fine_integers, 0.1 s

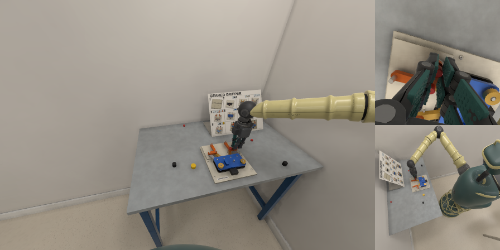R 686 -266 65, 0 0 -100, -97 -25 0, 10. Base. Camera 139 3 576, 82 3 -57, 4 -100 0
68594,-26604,6468,-24861,19171,16,967,0,0,0

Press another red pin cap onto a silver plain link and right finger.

68608,-26651,5836,-24857,19165,-2,0,9,3,-4
